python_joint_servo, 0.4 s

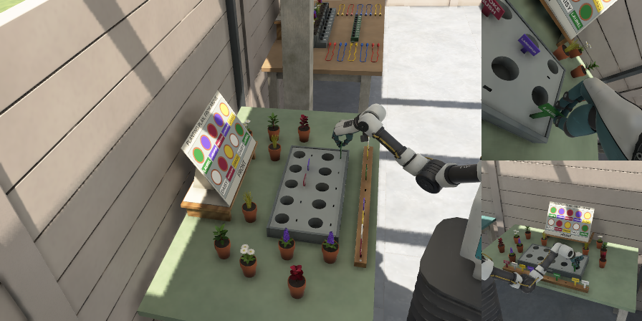R joints 42 23 81 22 -76 -25, 635 -408 68, 16 -25 -95, 96 28 9, 0, tips 15 39 124, 24 52 125, 6 54 125, -10 43 56, -22 42 51. Torso joints 342. Base. Camera 49 994 1161, 50 -61 -61, -81 -57 -9
arm.servo_j([0.726, 0.397, 1.419, 0.376, -1.331, -0.440])
arm.gripper.move(0.000)
arm.move_thumb(0.015, 0.039, 0.124)
arm.move_index(0.024, 0.052, 0.125)
arm.move_middle(0.006, 0.054, 0.125)
arm.move_ring(-0.010, 0.043, 0.056)
arm.move_little(-0.022, 0.042, 0.051)
torso.move(0.342)
base.move(0.000, 0.000, 0.000)

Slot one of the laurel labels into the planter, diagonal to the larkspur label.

arm.servo_j([0.711, 0.393, 1.409, 0.373, -1.307, -0.443])
arm.move_thumb(0.019, 0.059, 0.116)
arm.move_index(0.021, 0.041, 0.121)
arm.move_middle(0.006, 0.045, 0.120)
arm.move_ring(-0.010, 0.044, 0.056)
arm.move_little(-0.021, 0.041, 0.052)
